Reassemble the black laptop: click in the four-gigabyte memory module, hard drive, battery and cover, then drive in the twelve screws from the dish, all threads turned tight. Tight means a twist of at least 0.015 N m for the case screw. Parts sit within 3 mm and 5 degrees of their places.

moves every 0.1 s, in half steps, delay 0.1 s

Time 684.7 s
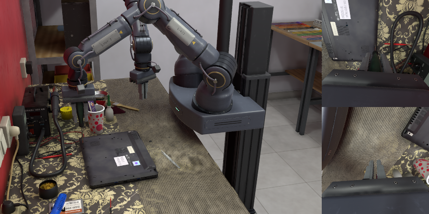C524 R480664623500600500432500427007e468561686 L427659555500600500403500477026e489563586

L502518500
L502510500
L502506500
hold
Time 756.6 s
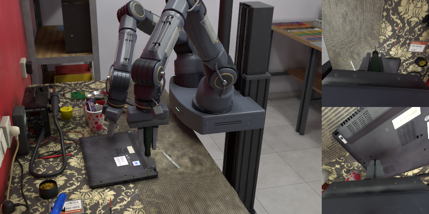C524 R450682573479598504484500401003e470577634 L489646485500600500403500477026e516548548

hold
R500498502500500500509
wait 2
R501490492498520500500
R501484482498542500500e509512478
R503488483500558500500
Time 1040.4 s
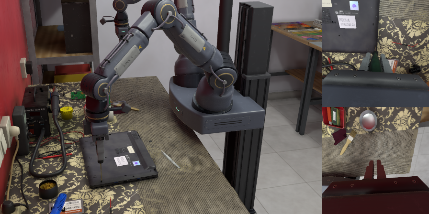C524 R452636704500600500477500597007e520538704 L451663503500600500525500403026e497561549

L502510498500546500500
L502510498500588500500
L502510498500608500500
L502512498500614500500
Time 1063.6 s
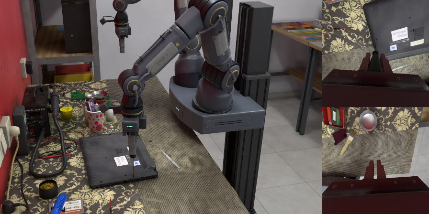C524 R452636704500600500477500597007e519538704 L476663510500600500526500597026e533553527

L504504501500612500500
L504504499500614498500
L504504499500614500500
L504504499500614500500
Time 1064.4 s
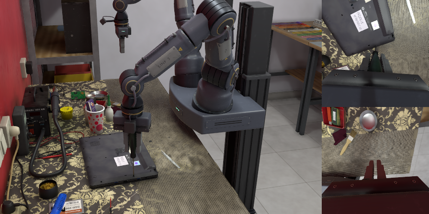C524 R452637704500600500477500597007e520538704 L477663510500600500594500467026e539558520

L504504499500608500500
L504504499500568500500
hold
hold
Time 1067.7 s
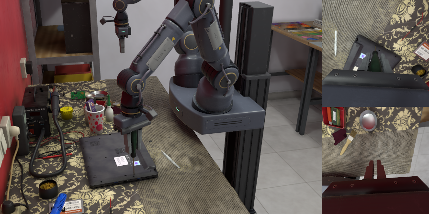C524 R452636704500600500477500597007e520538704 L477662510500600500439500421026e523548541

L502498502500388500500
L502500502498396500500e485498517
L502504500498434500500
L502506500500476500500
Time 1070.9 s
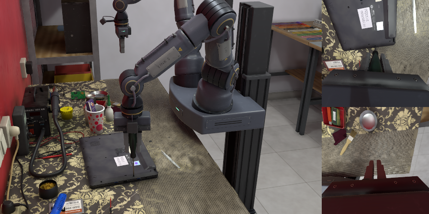C524 R452636704500600500477500597007e519538704 L477663511500600500599500486026e539558520

L504506499500614500500
L504506499500608502500
L504504499500570502500
L502504500500526500500
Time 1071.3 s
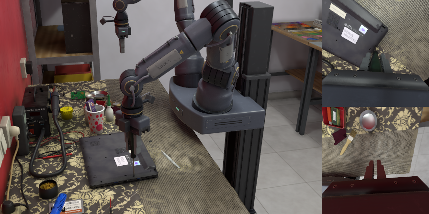C524 R452636704500600500477500597007e519538704 L477663510500600500562500421026e541560517

hold
hold
L504498499
L504494499500494500500
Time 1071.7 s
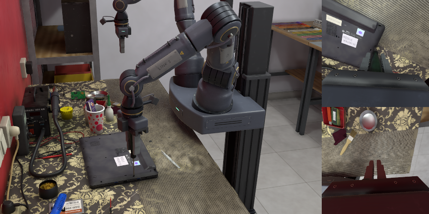C524 R452636704500600500477500597007e520538704 L477663510500600500557500418026e541560517

L502492500500454500500
L500494502500412500500e496490511
L500496502500394500500
L502498502498388500500
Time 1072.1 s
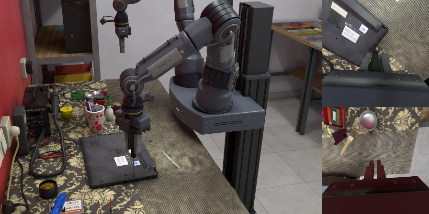C524 R452636704500600500477500597007e520538704 L477662510500600500587500450026e540559520

L502498502498390500500
L500498502500388500500
L500498500500390500500
L500498500500390500500
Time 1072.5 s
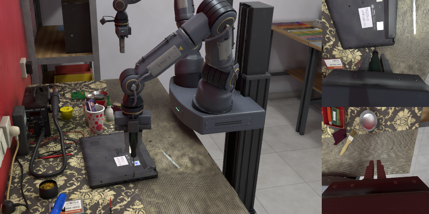C524 R452636704500600500477500597007e520538704 L477662511500600500598500521026e538556523

L502498502500390500500
L502498502500388500500
L500500500500390500500
L500500500500390500500e489494508
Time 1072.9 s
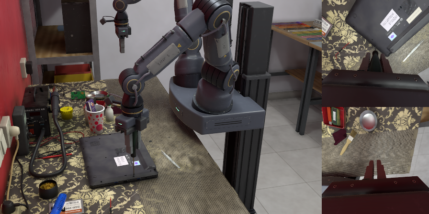C524 R452636704500600500477500597007e520538704 L477662511500600500542500591026e534553527

L502498500500386500500
L502498500500390500500
L500498500500390500500
L502498500500388500500
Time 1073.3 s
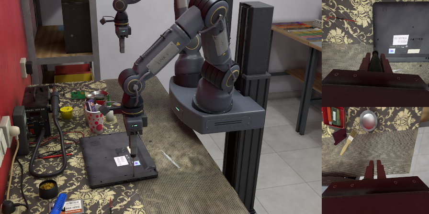C524 R452636704500600500477500597007e520538704 L476662510500600500461500592026e532552530

L502498500500388500500
L502498500500388500500
L502498500500390500500
L502498502500390500500
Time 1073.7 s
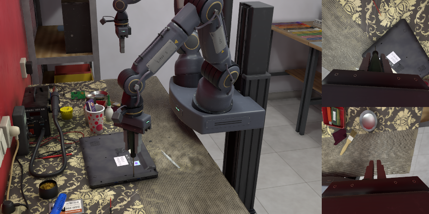C524 R452636704500600500477500597007e520538704 L476662510500600500406500533026e528550534

L502498502500388500500e488496514
L502498500500388500500
L502500500500390500500
L502500502500388500500
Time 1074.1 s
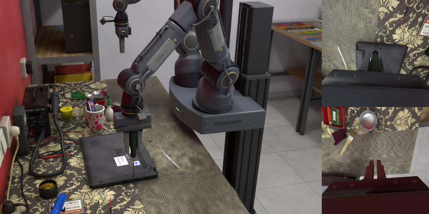C524 R452636704500600500477500597007e520538704 L477662510500600500407500463026e527549536

L502498502500388500500
L502498502500388500500
L502498502500386500500
L502498500500398498500e485498517
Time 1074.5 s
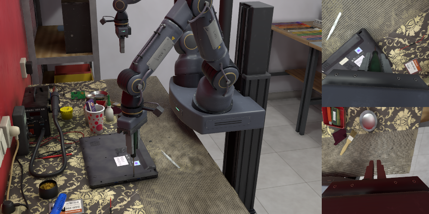C524 R452636704500600500477500597007e520538704 L477662510500600500477500403026e522548542

L502502500500436498500
L504506499498476500500
L502506502
L502504502500508500500
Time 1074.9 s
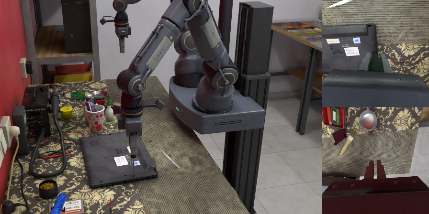C524 R452636704500600500477500597007e520538704 L477663510500600500516500401026e520548543

L500504500500546500500
L500504500502588500500
L502504500502608500500
L502504502502612502500
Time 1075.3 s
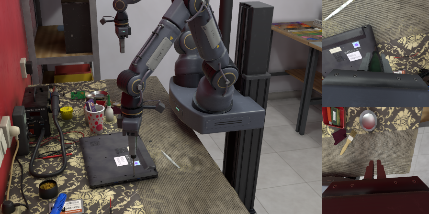C524 R452637704500600500477500597007e520538704 L477663510501600500473500404026e522549540

L502504502502614500500
L502504502502614500500
L502504502502614500500
L502504502502612500500
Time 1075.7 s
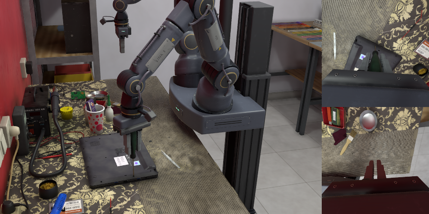C524 R452637704500600500477500597007e520538704 L476663510500600499410500455026e526549536

L503504504502614500500
L505504503502614500500e516512475
L505504503500614498500
L504504501500614498500
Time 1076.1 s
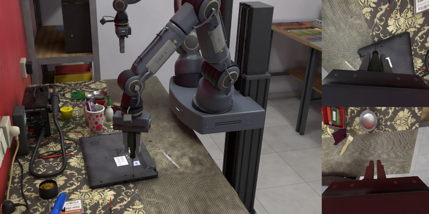C524 R452637704500600500477500597007e520538704 L476663510499600500407499536026e529551532

L504504501502614498500
L504504501502614498500
L504504501500614498500
L504504501500614498500
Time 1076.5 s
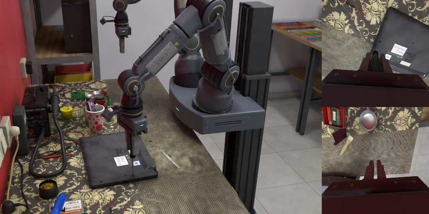C524 R452636704500600500477500597007e520538704 L476663510500600500464500593026e532553529

L506504501500614500500e514514475
L506504499500616500500
L504504499500614500500
L504504499500612498500
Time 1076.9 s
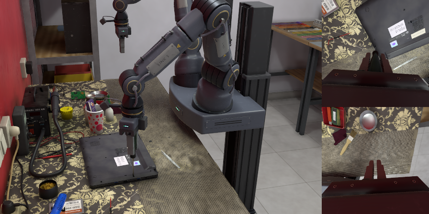C524 R452636704500600500477500597007e519538704 L476663511499600500545500589026e535555525

L504504499500612498500
L504504499500612500500
L504504499500614500500
L504504501500614500500
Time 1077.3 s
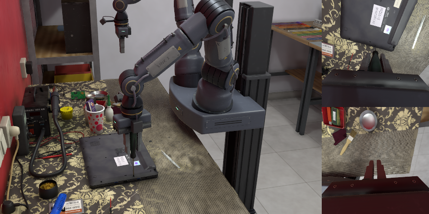C524 R452636704500600500477500597007e519538704 L476663510500600500596500528026e538557521

L504504499500614500500e514520477
L504504499500614500500
L504504499502614500500
L504504499500608500500
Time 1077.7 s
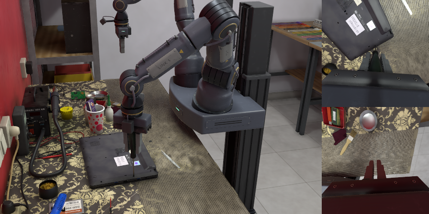C524 R452636704500600500477500597007e520538704 L477663510500600500585500447026e541560517

L504504499500566500500
L504504499500526500500
hold
hold
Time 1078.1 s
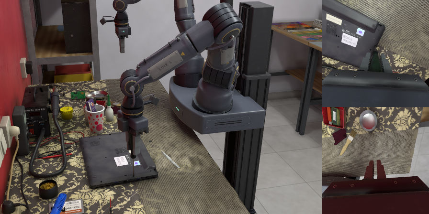C524 R452636704500600500477500597007e519538704 L477663510500600500558500418026e542561516

hold
hold
L502498500
L502494500500494500500
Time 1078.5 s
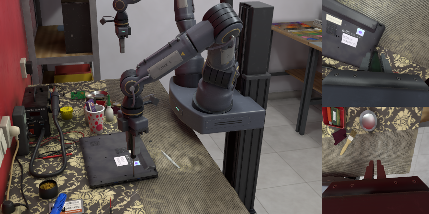C524 R452636704500600500477500597007e519538704 L477663510500600500558500418026e542561516

L502492500500456500500
L502494502500414500500
L502496502500392500500
L502498502500388500500
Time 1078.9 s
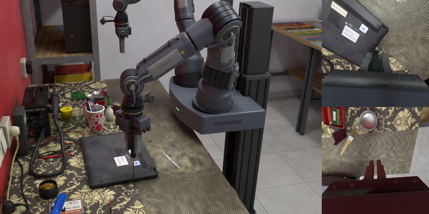C524 R452636704500600500477500597007e520538704 L477662510500600500586500449026e540559519

L502498500500388500500e490492512
L502498502500390500500
L502498502500390500500
L500498502500390500500
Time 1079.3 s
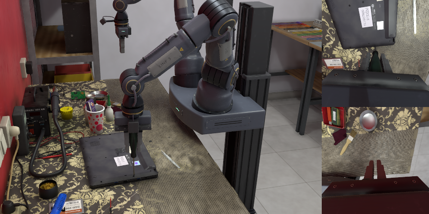C524 R452636704500600500477500597007e520538704 L477662510500600500595500531026e538556522

L500498502500390500500
L502498500500390500500
L502498500500388500500
L502500502500388500500
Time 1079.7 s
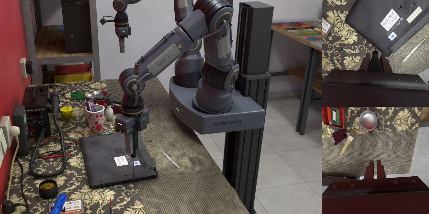C524 R452636704500600500477500597007e520538704 L477662510500600500542500591026e535554526

L500500502500388498500
L500498502500390500500
L500498500500390500500e492494511
L502498500500390500500
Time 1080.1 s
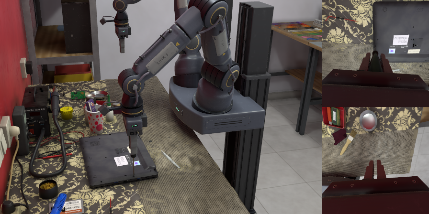C524 R452636704500600500477500597007e520538704 L476662510500600500462500592026e532552530

L502498502500388500500
L502498502500388500500
L502498500500390500500
L500498500500390500500
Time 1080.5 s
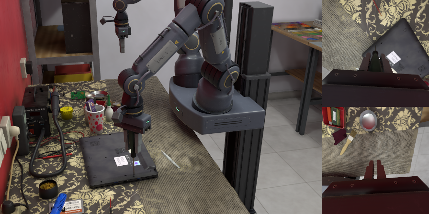C524 R452636704500600500477500597007e520538704 L477662510500600500406500533026e529550533

L500498500498388500500
L502498500498388500500
L502498500500388500500
L502500500500386500500e486496512
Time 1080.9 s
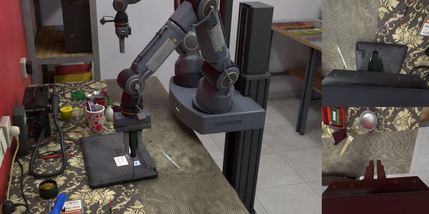C524 R452636704500600500477500597007e520538704 L477662510500600500412500453026e526549537

L502500500500388500500
L502498500500390500500
L500498502500388500500
L502498502498396500500
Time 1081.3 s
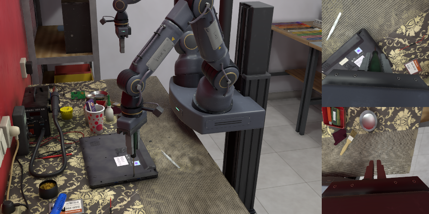C524 R452636704500600500477500597007e520538704 L476662510500600500476501403026e522548541

L502502500498436500500
L502506500500476500500
L502510500
L502510500500508500500
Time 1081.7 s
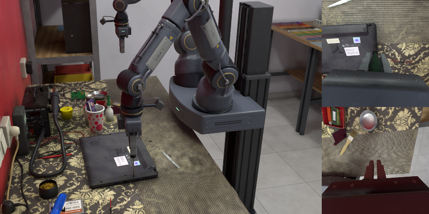C524 R452636704500600500477500597007e520538704 L476663510500600500515500401026e520548543

L502510502500546500500
L502510500500588500500
L502510500500610500500
L504510499500614500500e519510470
